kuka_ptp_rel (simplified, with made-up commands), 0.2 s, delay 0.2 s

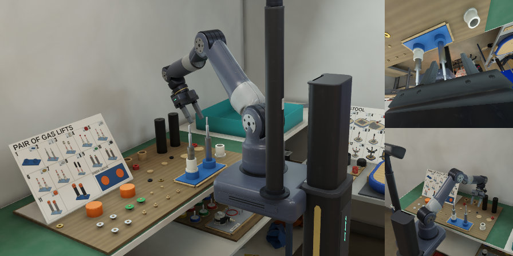R joints 20 56 55 -9 101 -16, 490 -197 1032, -55 4 -83, -6 -100 0, 58. Torso joints 586. Base. Camera -616 1249 1589, 58 -75 -31, -80 -60 -6

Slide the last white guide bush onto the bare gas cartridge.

PTP_REL {A1 -0.12, A2 -0.54, A3 4.95, A4 -8.65, A5 -7.42, A6 -10.34}
